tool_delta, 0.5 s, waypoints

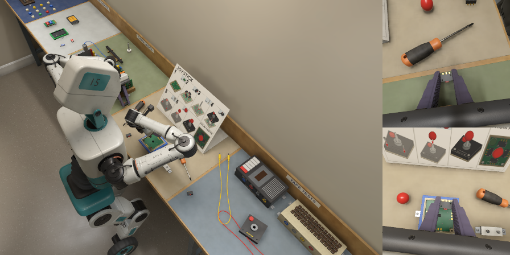R -109 1397 996, 40 87 29, 58 0 -81, 27. L -319 1464 1254, 26 90 -35, -81 0 -59, 27. Base. Camera 1483, 4 80 60, 100 -5 0

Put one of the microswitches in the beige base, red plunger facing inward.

R484484527503502493473 L500500500500500500473 B500500500
